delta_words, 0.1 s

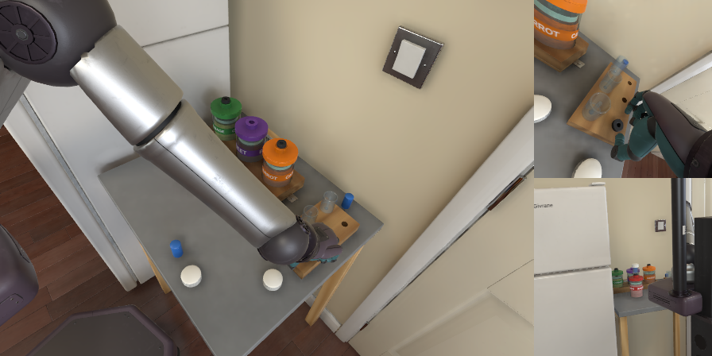R 130 586 306, 0 100 0, 79 0 61, 25, tips 16 19 107, 17 75 108, 6 44 74, -10 40 66, -21 39 59. Camera 630, 5 74 67, 100 -7 0

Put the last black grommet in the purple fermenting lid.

R left 1 down 3 away 2 close 2t500502500i500496500m500500500r500500500l501500499
